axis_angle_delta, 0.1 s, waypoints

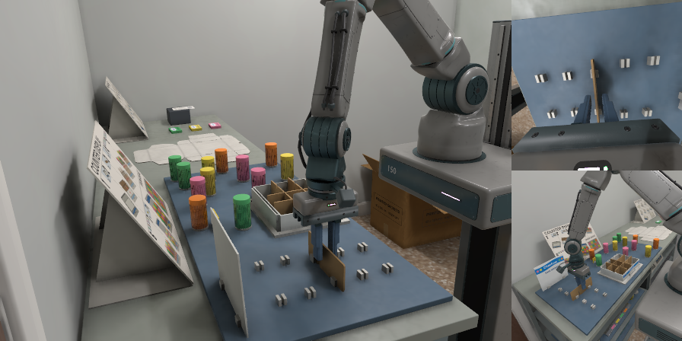R 482 150 58, 0 0 -100, 100 -3 0, 20. Camera 827 777 467, -30 -90 -32, -94 34 -5

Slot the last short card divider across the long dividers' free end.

position: 0.0 0.0 0.0; rotation: 0.41 0.01 -0.91 0.3; gripper: 0.0
